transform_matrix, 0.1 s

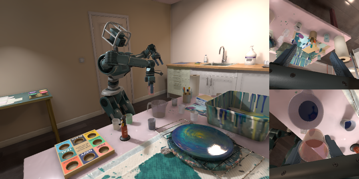R 436 -234 230, -1 0 -100, 50 -87 0, 55. L 408 246 389, 49 -13 -86, 26 97 0, 87. Base. Camera 742 -1252 539, -39 88 -26, 92 38 -7
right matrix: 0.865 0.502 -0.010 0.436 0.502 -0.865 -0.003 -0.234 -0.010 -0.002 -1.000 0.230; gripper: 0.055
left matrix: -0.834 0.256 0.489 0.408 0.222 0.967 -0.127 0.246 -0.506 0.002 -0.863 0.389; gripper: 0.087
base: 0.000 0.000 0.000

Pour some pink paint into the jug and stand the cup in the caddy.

right matrix: 0.702 0.712 -0.004 0.467 0.712 -0.702 0.003 -0.194 0.000 -0.005 -1.000 0.207; gripper: 0.048
left matrix: -0.834 0.256 0.489 0.408 0.222 0.967 -0.129 0.246 -0.506 0.001 -0.863 0.389
